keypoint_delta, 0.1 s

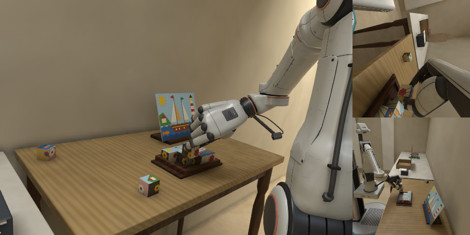R 88 251 750, -49 71 51, -71 0 -70, 19, tips 21 39 176, 22 95 177, 9 64 88, -15 61 80, -31 59 72. Base. Camera 349, 2 21 98, 99 -11 0

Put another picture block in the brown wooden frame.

R499508500492501489513501510t501521494i502481494m500500500r500500499l501500500
